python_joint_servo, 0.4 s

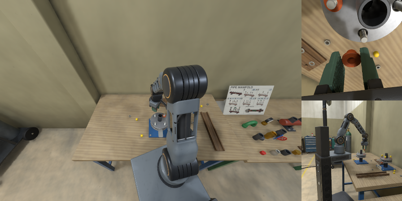R joints 10 18 121 1 40 133, 434 -61 1015, 1 1 -100, -61 80 0, 27. Torso joints 583. Base. Head -21 48. Camera 14 138 1610, 63 -24 -74, -36 -93 0
arm.servo_j([0.166, 0.313, 2.117, 0.010, 0.707, 2.317])
arm.gripper.move(0.027)
torso.move(0.583)
base.move(0.000, 0.000, 0.000)
head.move(-0.365, 0.833)

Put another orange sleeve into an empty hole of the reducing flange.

arm.servo_j([0.143, 0.268, 2.198, 0.013, 0.679, 2.430])
arm.gripper.move(0.000)
